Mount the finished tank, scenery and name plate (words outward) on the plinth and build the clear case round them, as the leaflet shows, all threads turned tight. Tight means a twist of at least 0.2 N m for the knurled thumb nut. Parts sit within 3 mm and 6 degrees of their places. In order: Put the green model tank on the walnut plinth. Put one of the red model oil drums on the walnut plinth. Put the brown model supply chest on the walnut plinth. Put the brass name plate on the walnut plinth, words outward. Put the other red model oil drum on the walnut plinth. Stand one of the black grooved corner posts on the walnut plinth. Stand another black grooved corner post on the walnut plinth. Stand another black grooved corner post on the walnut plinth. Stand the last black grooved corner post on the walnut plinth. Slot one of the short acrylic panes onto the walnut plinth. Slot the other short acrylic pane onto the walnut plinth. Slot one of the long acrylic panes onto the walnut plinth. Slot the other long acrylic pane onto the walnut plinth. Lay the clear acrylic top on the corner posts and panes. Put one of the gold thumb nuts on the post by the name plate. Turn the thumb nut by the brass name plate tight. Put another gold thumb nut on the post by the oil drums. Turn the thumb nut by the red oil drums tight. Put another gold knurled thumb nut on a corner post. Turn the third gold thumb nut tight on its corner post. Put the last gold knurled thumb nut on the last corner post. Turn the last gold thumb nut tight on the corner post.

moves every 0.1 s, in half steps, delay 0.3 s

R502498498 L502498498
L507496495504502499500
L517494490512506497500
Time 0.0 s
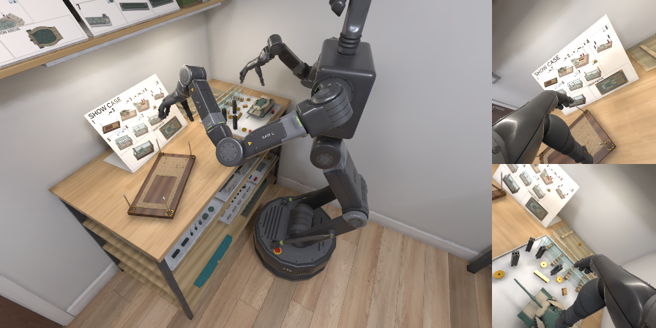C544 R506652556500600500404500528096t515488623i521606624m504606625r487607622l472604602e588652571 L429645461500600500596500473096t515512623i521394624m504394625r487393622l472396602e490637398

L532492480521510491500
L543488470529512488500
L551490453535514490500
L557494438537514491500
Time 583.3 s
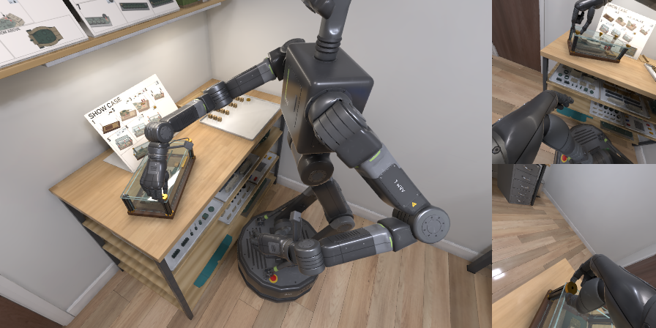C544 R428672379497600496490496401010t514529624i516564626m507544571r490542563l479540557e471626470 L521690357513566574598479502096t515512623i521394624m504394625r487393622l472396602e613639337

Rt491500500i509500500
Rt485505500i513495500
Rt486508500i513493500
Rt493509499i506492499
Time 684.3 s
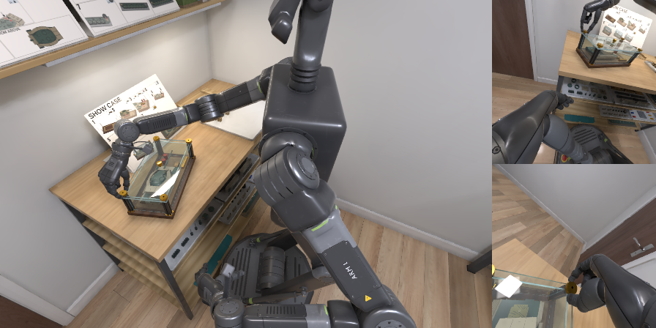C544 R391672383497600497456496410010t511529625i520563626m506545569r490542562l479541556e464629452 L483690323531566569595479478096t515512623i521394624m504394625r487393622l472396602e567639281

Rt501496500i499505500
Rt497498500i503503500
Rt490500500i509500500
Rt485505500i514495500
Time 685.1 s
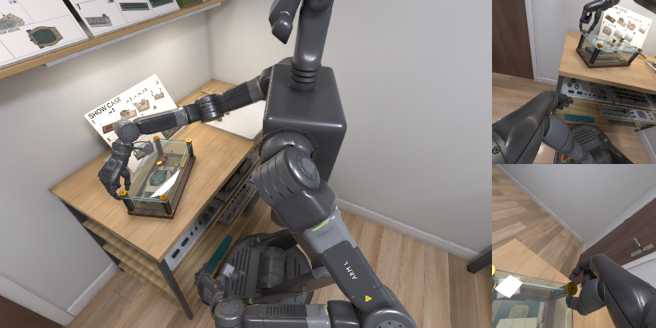C544 R392672382497600497456496410014t507526625i524567626m506545569r490542562l479541556e464629452 L483690323531566569595479478096t515512623i521394624m504394625r487393622l472396602e567639281

Rt512515497i492486495
Rt513509499i493490497
Rt514509498i494491496
Rt514510498i494490496
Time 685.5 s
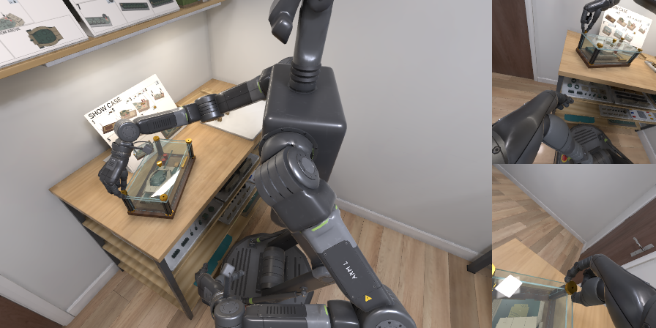C544 R391672383497600497456496410001t501535625i530557625m506545569r490542562l479541556e464629452 L483690323531566569595479478096t515512623i521394624m504394625r487393622l472396602e567639281

Rt514512496i494490495
Rt514514496i494489495
Rt513515495i494488495
Rt512516495i495487495
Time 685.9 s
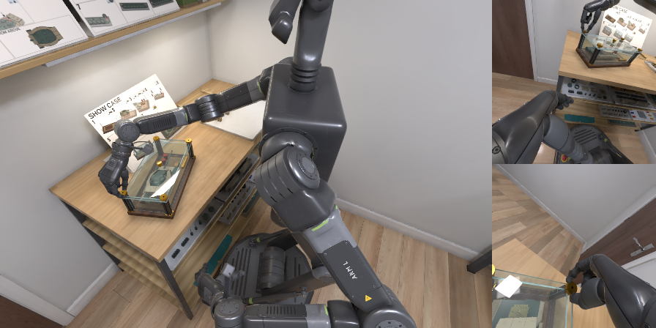C544 R391672383497600497456496410005t504532625i526559625m506545569r490542562l479541556e464629452 L483690323531566569595479478096t515512623i521394624m504394625r487393622l472396602e567639281

Rt511517494
Ri499485495
Rt503499500i498503500
Rt501496500i498505500
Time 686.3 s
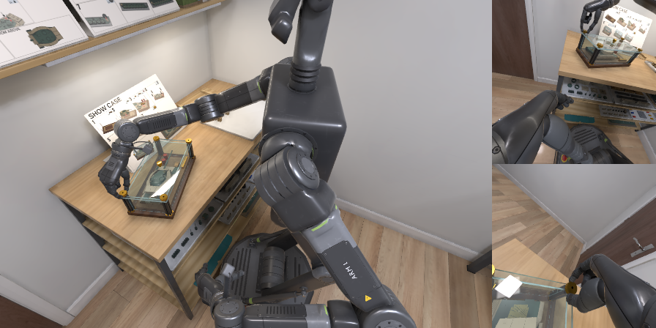C544 R391672382497600497456496410010t512529625i519564626m506545569r490542562l479541556e464629452 L483690323531566569595479478096t515512623i521394624m504394625r487393622l472396602e567639281

Rt498496500i500505500
Rt493498500i507502500
R500500502t486503500i513498500
Rt484507500i515493500
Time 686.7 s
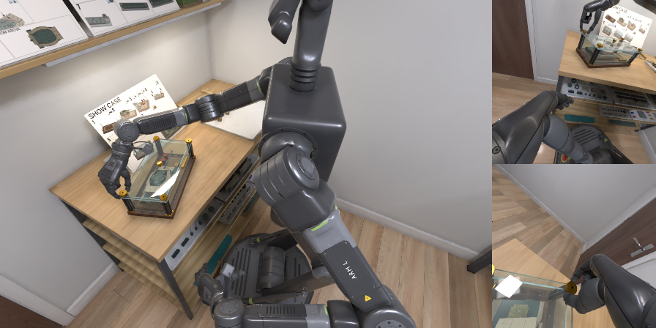C544 R391672382497600497456496410014t517527625i515567625m506545569r490542562l479541556e464629452 L483690323531566569595479478096t515512623i521394624m504394625r487393622l472396602e567639281

Rt489509499i510492499
Rt499511499i502490499
Rt508513499i494487497
Rt512515498i492485496
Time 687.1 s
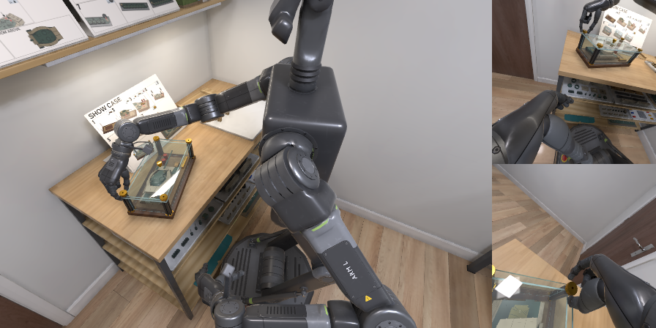C544 R392672382497600497456496410013t504528625i527566626m506545569r490542562l479541556e464629452 L483690323531566569595479478096t515512623i521394624m504394625r487393622l472396602e567639281

Rt514510499i494490497
Ri494491496
Rt514510498
Rt514512497i494490495
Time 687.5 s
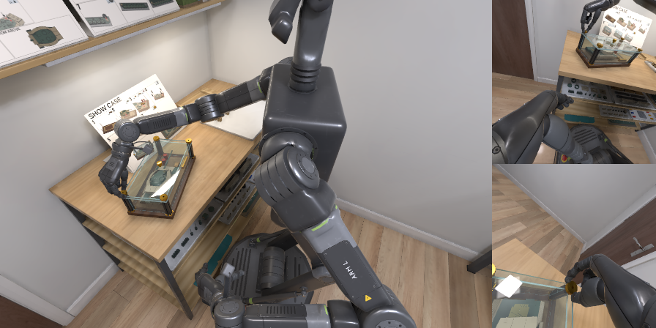C544 R392672383497600497456496410001t501535625i529557625m506545569r490542562l479541556e464629452 L483690323531566569595479478096t515512623i521394624m504394625r487393622l472396602e567639281

Rt514513496i494490495
Rt514515495i494489495
Ri494488495
Rt511517494i495486495
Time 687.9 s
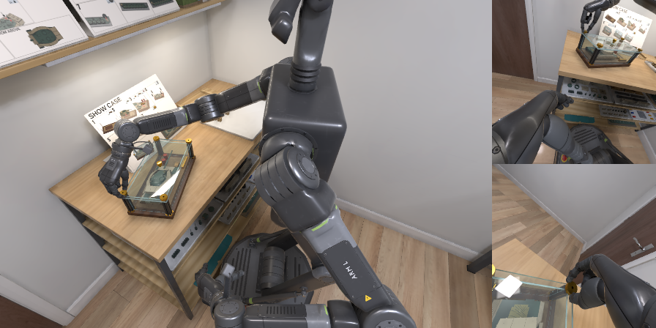C544 R392672382497600497456496410006t505531625i526560625m506545569r490542562l479541556e464629452 L483690323531566569595479478096t515512623i521394624m504394625r487393622l472396602e567639281

Rt509517494
Rt503500499i497502500
Rt501497500i499505500
Rt500496500
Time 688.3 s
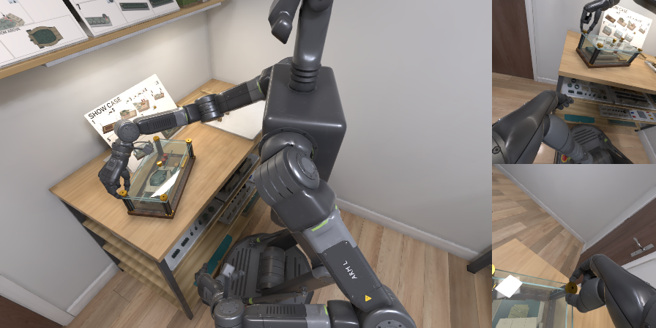C544 R392672382497600497456496410010t514529625i517564625m506545569r490542562l479541556e464629452 L483690323531566569595479478096t515512623i521394624m504394625r487393622l472396602e567639281

Rt496498500i504503500
Rt489501500i511499500
Rt484506500i515495500
Rt486508500i513493500
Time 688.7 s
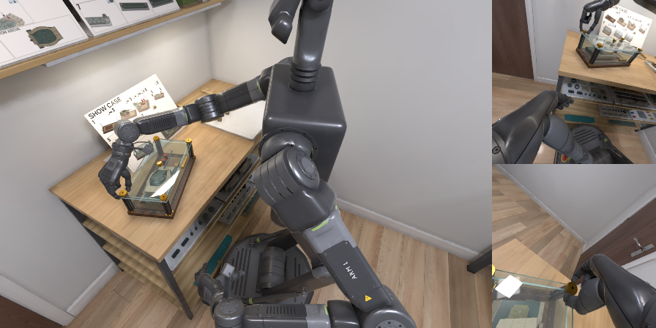C544 R392672382497600497456496410015t516526625i515568625m506545569r490542562l479541556e464629452 L483690323531566569595479478096t515512623i521394624m504394625r487393622l472396602e567639281

Rt494509499i505492499
Rt505512499i497489498
Rt511515498i492485496
Rt514510499i493489497
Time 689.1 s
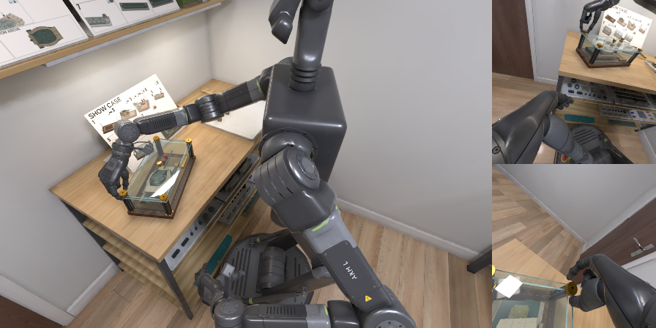C544 R392672382497600497456496410010t501530625i530564626m506545569r490542562l479541556e464629452 L483690323531566569595479478096t515512623i521394624m504394625r487393622l472396602e567639281

Rt514510499
Rt514510498i495490496
Rt514512497i495490495
Rt514513496i494490495
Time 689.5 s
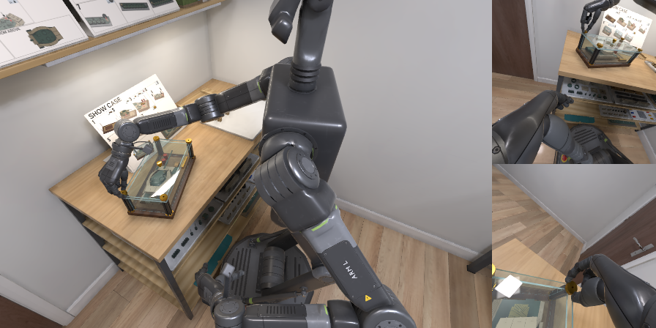C544 R392672383497600497456496410001t501535625i528558625m506545569r490542562l479541556e464629452 L483690323531566569595479478096t515512623i521394624m504394625r487393622l472396602e567639281

Ri494489495
Rt513515495i494488495
Rt512516494i495487495
Rt511517494
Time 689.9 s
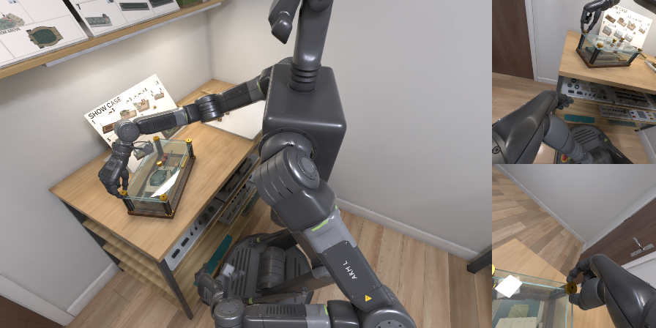C544 R391672383497600497456496410006t506531625i525561625m506545569r490542562l479541556e464629452 L483690323531566569595479478096t515512623i521394624m504394625r487393622l472396602e567639281

Rt505501499i497501500
Rt502498500i498503500
Rt501496500i498505500
Rt498497500i501504500
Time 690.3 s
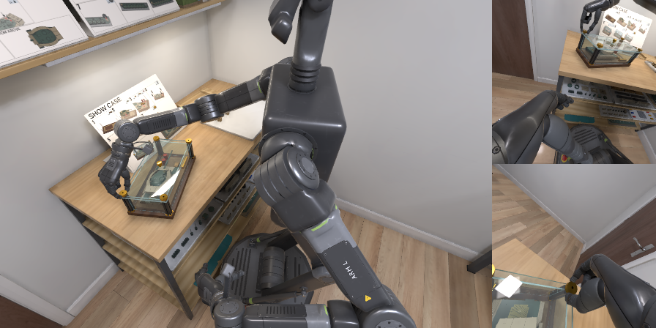C544 R391672382497600497456496410010t515529625i516564625m506545569r490542562l479541556e464629452 L483690323531566569595479478096t515512623i521394624m504394625r487393622l472396602e567639281

Rt492499500i508501500
Rt486504500i514497500
Rt485508500i515493500
Rt491509499i509492499
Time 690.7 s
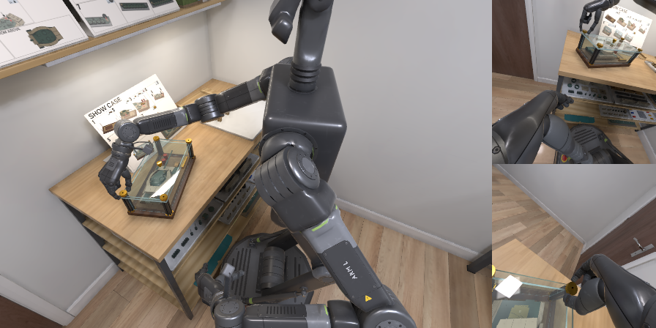C544 R392672382497600497456496410016t515525625i516569625m506545569r490542562l479541556e464629452 L483690323531566569595479478096t515512623i521394624m504394625r487393622l472396602e567639281

Rt500511499i500490498
Rt509514498i493486496
Rt512516498i492485496
Rt513510499i494490497
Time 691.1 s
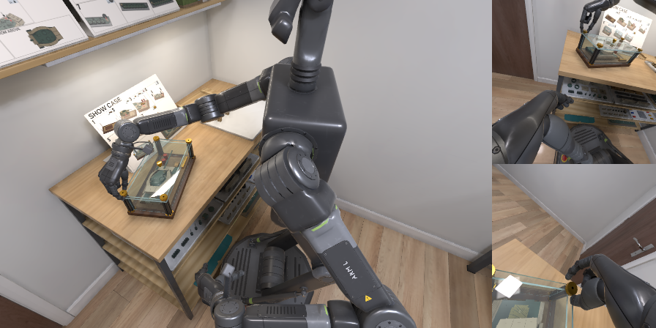C544 R392672382497600497456496410007t500531625i531563625m506545569r490542562l479541556e464629452 L483690323531566569595479478096t515512623i521394624m504394625r487393622l472396602e567639281

Rt513510499
Rt514511498i494491496
Rt514513496i494491495
Rt514514495i493490495
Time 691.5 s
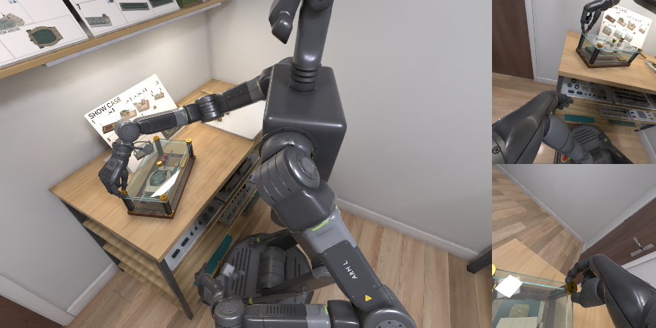C544 R392672383497600497456496410002t502534625i528557625m506545569r490542562l479541556e464629452 L483690323531566569595479478096t515512623i521394624m504394625r487393622l472396602e567639281

Rt514515495i494489495
Ri495487495
Rt510517494i497486495
Rt508518494
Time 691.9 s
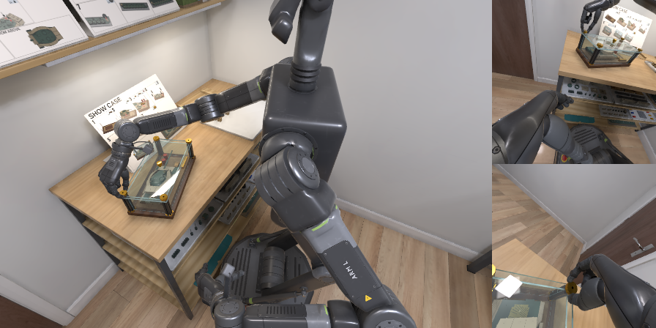C544 R392672382497600497456496410008t508530625i523561625m506545569r490542562l479541556e464629452 L483690323531566569595479478096t515512623i521394624m504394625r487393622l472396602e567639281

Rt503500499i498502500
Rt501496499i498505500
Rt499496500i499505500
Rt494498500i505503500
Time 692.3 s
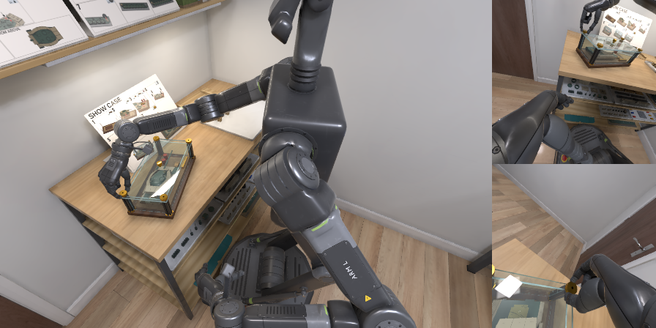C544 R391672382497600497456496410010t516529625i516564625m506545569r490542562l479541556e464629452 L483690323531566569595479478096t515512623i521394624m504394625r487393622l472396602e567639281

Rt488502500i512499500
Rt484507500i515494500
Rt488509500i512492500
Rt497510500i504491499
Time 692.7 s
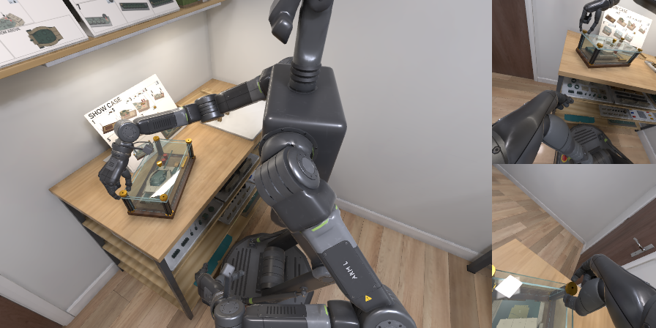C544 R392672382497600497456496410017t515525624i516569625m506545569r490542562l479541556e464629452 L483690323531566569595479478096t515512623i521394624m504394625r487393622l472396602e567639281

Rt507513499i496488497
Rt512515498i492485496
Rt513510499i493490497
Rt513509499
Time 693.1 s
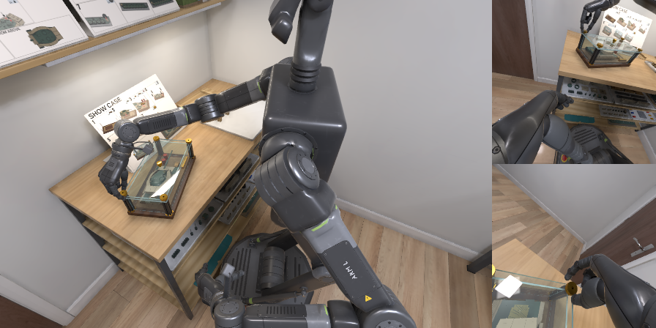C544 R392672382497600497456496410005t500533625i532561625m506545569r490542562l479541556e464629452 L483690323531566569595479478096t515512623i521394624m504394625r487393622l472396602e567639281

R500500500t513510498i494491496
Rt513512496i494490495
Rt513514496i494490495
Rt513515495i494489495
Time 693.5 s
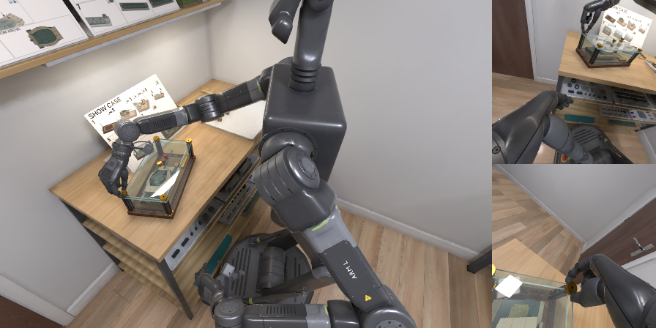C544 R392672383497600497456496410003t503533625i527558625m506545569r490542562l479541556e464629452 L483690323531566569595479478096t515512623i521394624m504394625r487393622l472396602e567639281

Rt513516495i495488495
Ri496487495
Rt510518494
Rt504500499i497501500
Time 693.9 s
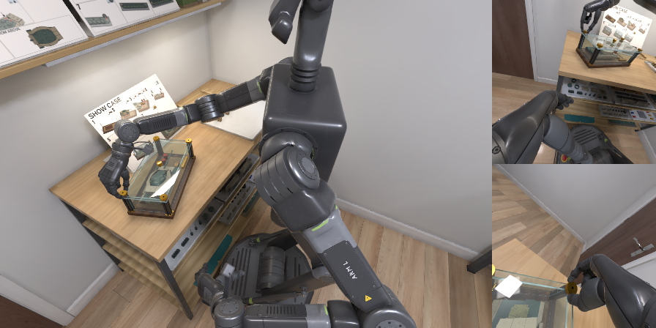C544 R392672382497600497456496410008t509530625i522562625m506545569r490542562l479541556e464629452 L483690323531566569595479478096t515512623i521394624m504394625r487393622l472396602e567639281

Rt502497499i498504500
Rt501496500i499505500
Rt497497500i503504500
Rt490500500i509500500
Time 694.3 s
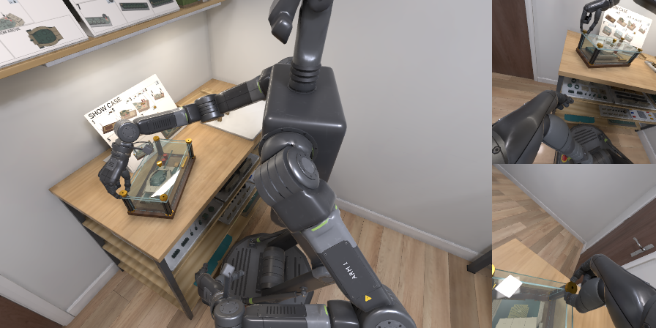C544 R391672382497600497456496410011t516529625i516565625m506545569r490542562l479541556e464629452 L483690323531566569595479478096t515512623i521394624m504394625r487393622l472396602e567639281

Rt485505500i514496500
Rt485508500i514492500
Rt492509500i507492500
Rt502512499i498489498
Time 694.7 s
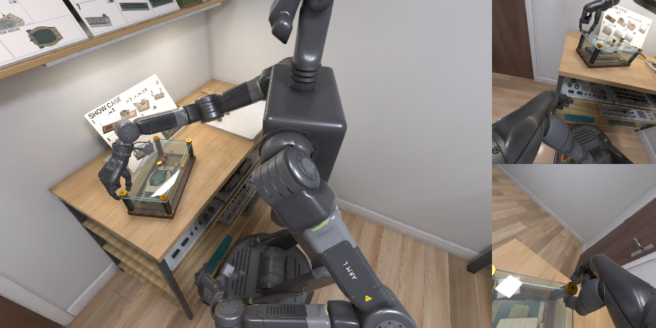C544 R392672382497600497456496410017t513525625i519569625m506545569r490542562l479541556e464629452 L483690323531566569595479478096t515512623i521394624m504394625r487393622l472396602e567639281

Rt510515498i492486496
Rt512515497i492486495
Rt514509499i495490497
Rt514509498i495490496
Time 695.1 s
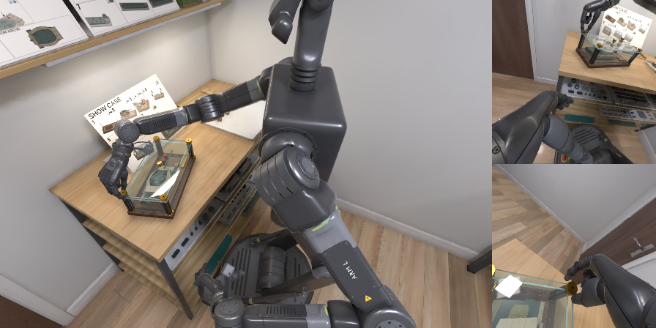C544 R392672382497600497456496410003t500534625i531559625m506545569r490542562l479541556e464629452 L483690323531566569595479478096t515512623i521394624m504394625r487393622l472396602e567639281

Rt514510498i494490496
Rt514512496i493490495
Ri493490495
Rt514515495i494488495
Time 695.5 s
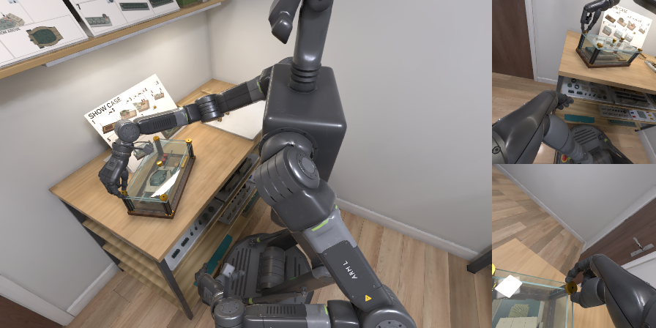C544 R391672383497600497456496410003t503534625i528558625m506545569r490542562l479541556e464629452 L483690323531566569595479478096t515512623i521394624m504394625r487393622l472396602e567639281

Ri495487495
Rt511517494
hold
Rt503499499i498503500
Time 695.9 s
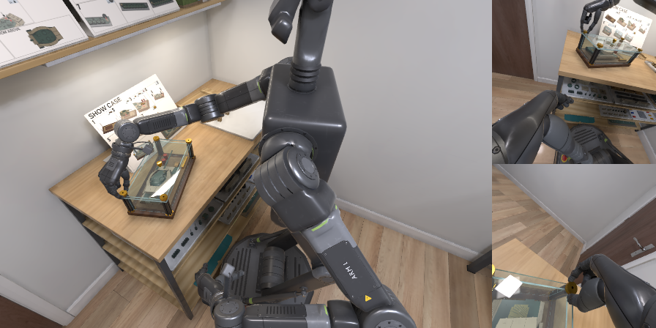C544 R391672382497600497456496410009t511529625i520563626m506545569r490542562l479541556e464629452 L483690323531566569595479478096t515512623i521394624m504394625r487393622l472396602e567639281

Rt501496500i498505500
Rt499496500i500505500
Rt493499500i506502500
Rt486503500i512498500
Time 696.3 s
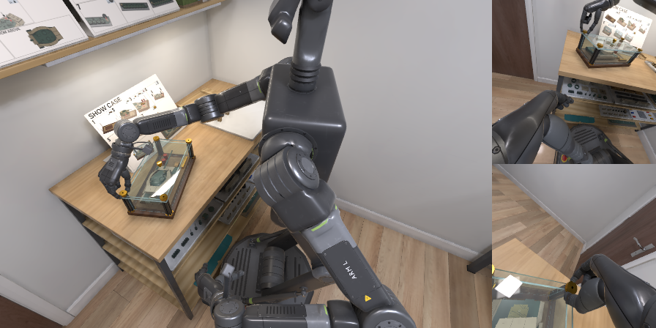C544 R391672382497600497456496410011t517529625i516565625m506545569r490542562l479541556e464629452 L482690323531566569595479478096t515512623i521394624m504394625r487393622l472396602e567639281

Rt484507500i515493500
Rt489508500i510492500
Rt499510500i502490499
Rt508513499i495487497
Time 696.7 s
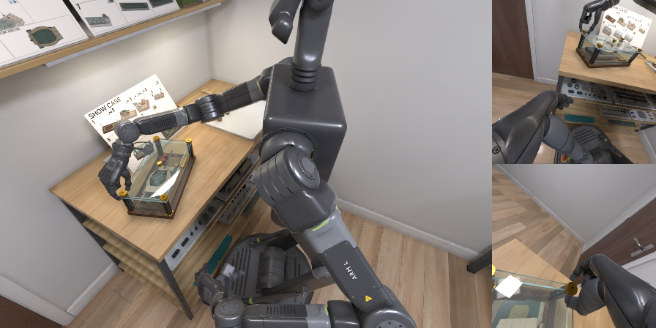C544 R392672382497600497456496410015t510526625i522568626m506545569r490542562l479541556e464629452 L483690323531566569595479478096t515512623i521394624m504394625r487393622l472396602e567639281

Rt512515497i492485495
Rt514510499i494490497
Rt513510498i494491496
Rt514510498i494491496
